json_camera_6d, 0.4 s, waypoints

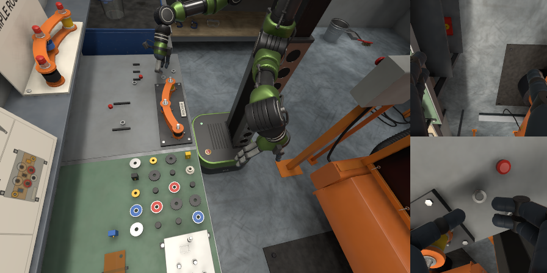R -210 -326 951, -12 53 84, 20 -82 54, 31, tips 0 -24 129, 12 23 131, -12 23 131. L 182 78 655, -13 59 79, 98 -3 19, 126, tips 0 75 145, 12 -74 147, -12 -74 147. Base. Camera 702, 12 -52 -84
{"right": {"position": [-0.210, -0.326, 0.951], "rotation": [-0.972, -0.234, 0.009, 0.201, -0.818, 0.539], "gripper": 0.031, "thumb": [0.000, -0.024, 0.129], "index": [0.012, 0.023, 0.131], "middle": [-0.012, 0.023, 0.131]}, "left": {"position": [0.182, 0.078, 0.655], "rotation": [-0.136, -0.804, 0.579, 0.982, -0.032, 0.186], "gripper": 0.126, "thumb": [0.000, 0.075, 0.145], "index": [0.012, -0.074, 0.147], "middle": [-0.012, -0.074, 0.147]}, "base": [0.000, 0.000, 0.000]}

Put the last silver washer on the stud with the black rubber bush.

{"right": {"position": [-0.213, -0.307, 0.982], "rotation": [-0.972, -0.234, 0.006, 0.201, -0.819, 0.537], "gripper": 0.030, "thumb": [0.000, -0.024, 0.129], "index": [0.012, 0.023, 0.130], "middle": [-0.012, 0.023, 0.131]}, "left": {"position": [0.182, 0.079, 0.655], "rotation": [-0.136, -0.803, 0.580, 0.982, -0.032, 0.186], "gripper": 0.126, "thumb": [0.000, 0.075, 0.145], "index": [0.012, -0.074, 0.147], "middle": [-0.012, -0.074, 0.147]}, "base": [0.000, 0.000, 0.000]}
